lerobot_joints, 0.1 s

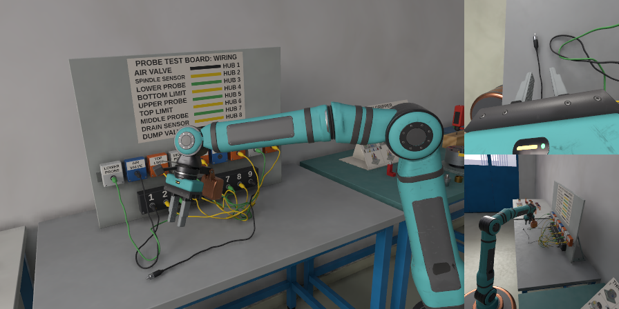R joints -26 9 89 20 72 116, 687 385 127, 3 37 -93, 100 -8 0, 33. Base. Camera 12 948 582, 61 -74 -30, -78 -62 -5
{"j1.pos": -26.0, "j2.pos": 9.0, "j3.pos": 89.0, "j4.pos": 19.7, "j5.pos": 71.6, "j6.pos": 116.0, "grip.pos": 30, "forward.pos": 0.0, "left.pos": 0.0, "turn_left.pos": 0.0}

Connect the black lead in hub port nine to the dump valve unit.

{"j1.pos": -27.4, "j2.pos": 9.7, "j3.pos": 91.7, "j4.pos": 17.9, "j5.pos": 64.6, "j6.pos": 125.4, "grip.pos": 30, "forward.pos": 0.0, "left.pos": 0.0, "turn_left.pos": 0.0}
